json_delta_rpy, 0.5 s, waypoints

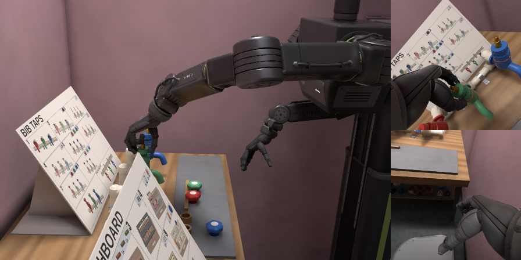R 207 -198 -25, -3 54 -84, 84 -44 -31, 81, tips 13 -10 103, 18 89 104, 3 90 105, -11 90 102, -24 88 86. L 597 42 142, -2 0 -100, -96 26 2, 34, tips 13 -16 104, 20 -63 105, 5 -63 105, -9 -34 53, -19 -34 47. Camera 573 1100 570, -11 -94 -33, -99 10 3

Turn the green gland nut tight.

{"right": {"position": {"x": 0.0, "y": 0.2, "z": 0.0}, "rotation": {"roll": 0.0, "pitch": -0.1, "yaw": 0.0}}, "left": {"position": {"x": 0.6, "y": -1.8, "z": 2.2}, "rotation": {"roll": -0.1, "pitch": -1.2, "yaw": 48.0}, "grip": 0.29, "thumb": {"thumb_x": -1.4, "thumb_y": -1.2, "thumb_z": 0.1}, "index": {"index_x": 0.0, "index_y": 10.1, "index_z": 0.1}, "middle": {"middle_x": 0.1, "middle_y": 8.5, "middle_z": 0.0}, "ring": {"ring_x": 0.0, "ring_y": 0.0, "ring_z": 1.2}, "little": {"little_x": 0.5, "little_y": 0.5, "little_z": 2.7}}}
